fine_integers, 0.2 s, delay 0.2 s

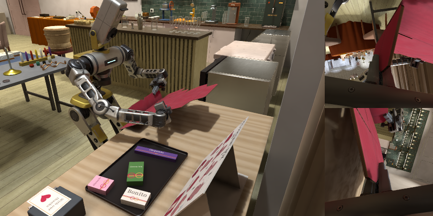R 511 -49 872, -33 93 -18, -46 0 89, 2. L 287 197 821, 15 -91 -39, 93 -1 38, 3. Base. Camera 1047 -1068 1445, -43 79 -45, 88 48 0
51054,-4905,87204,-9157,21775,19687,246,28715,19682,82074,16104,12307,-6376,275,0,0,0

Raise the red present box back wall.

51183,-4914,86295,-10871,20510,17539,0,30301,19719,83106,15617,14492,-8999,0,10,0,0
